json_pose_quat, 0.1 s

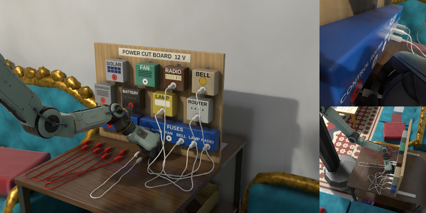R 783 -142 -1, 42 6 -91, 10 -100 -2, 0, tips 23 43 128, 25 68 131, 8 54 76, -14 52 67. Base. Camera -471 -949 694, 81 50 -31, 52 -85 -1
{"arm": {"position": [0.783, -0.142, -0.001], "rotation": [0.018, -0.975, -0.046, -0.215], "gripper": 0.000, "thumb": [0.023, 0.043, 0.128], "index": [0.025, 0.068, 0.131], "middle": [0.008, 0.054, 0.076], "ring": [-0.014, 0.052, 0.067]}, "base": [0.000, 0.000, 0.000]}

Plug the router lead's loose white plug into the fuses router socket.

{"arm": {"position": [0.781, -0.142, 0.004], "thumb": [0.023, 0.051, 0.124], "index": [0.026, 0.059, 0.125]}}
